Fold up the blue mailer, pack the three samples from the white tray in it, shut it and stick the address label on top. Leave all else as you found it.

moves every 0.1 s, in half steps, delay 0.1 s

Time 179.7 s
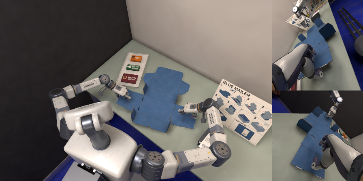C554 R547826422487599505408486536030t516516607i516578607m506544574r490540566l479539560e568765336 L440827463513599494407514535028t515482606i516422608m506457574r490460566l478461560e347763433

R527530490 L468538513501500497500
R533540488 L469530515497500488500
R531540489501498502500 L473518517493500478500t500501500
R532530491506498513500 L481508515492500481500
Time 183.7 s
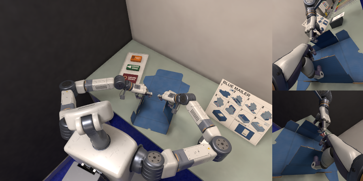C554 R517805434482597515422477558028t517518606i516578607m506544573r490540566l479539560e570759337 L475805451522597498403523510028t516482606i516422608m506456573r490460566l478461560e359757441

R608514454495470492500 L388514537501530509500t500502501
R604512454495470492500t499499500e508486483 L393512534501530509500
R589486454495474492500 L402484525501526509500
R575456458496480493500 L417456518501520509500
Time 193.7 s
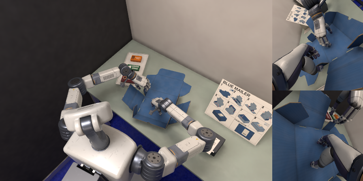C554 R498835443501600501452500587077t513502624i520591625m504596625r488594622l472595607e557769357 L477813479507598518407500536034t515478624i521428625m505429625r488428622l472426609e380757447

L513510539
hold
Ri501502500
hold
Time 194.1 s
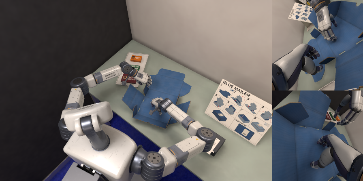C554 R498835443500600501451499587077t513502624i520591625m504596624r488594622l472595607e557769357 L479813483509597522407500536034t515478624i521428625m505429625r488428622l472426609e382758447

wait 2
L503506505
L506508506500500500500
L507508507
hold
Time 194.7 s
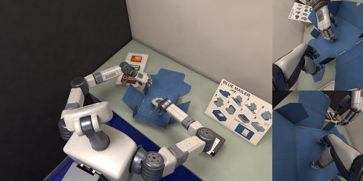C554 R498835443500600501452499587077t513502624i520591625m504596625r488594622l472595607e557769357 L479814484509597522407500536034t515478624i521428625m505429625r488428622l472426609e383758447

hold
hold
L505526508500502500500t500495500i500504500m499505500r500505500l500505500
L509550511500506500500
L510566512501506502500t500495500m500505500r500505500l500505500
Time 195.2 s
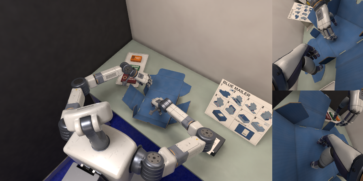C554 R498835443500600501452499587077t513502624i520591625m504596625r488594622l472595607e557769357 L480818484509597522407500537027t515474624i521431625m504433625r488432622l472430609e385760446

L511560514501506502500t500496500i500504500m500505500r500505500l500505500
L509540511500504500500t500496500m500505500r500505500l500506500
Lt500496500i500504500m500505500r500505500l500506500
Lt500496500i500504500m500505500r500505500l500506500
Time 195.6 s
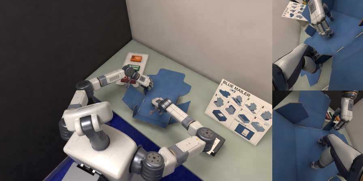C554 R498835443500600501452499587077t513502624i521591625m504596624r488594622l472595607e557769357 L481826486510597522408500540019t515470624i521435625m504438625r488437622l472436609e389764445

L504502502t500496500i500504500m500505500r500505500l500506500
Lt500496500i500504500m500505500r500505500l500506500
L505504504t500496500i500504500m500505500r500505500l500506500
L505504504t500496500i500504500m500505500r500505500
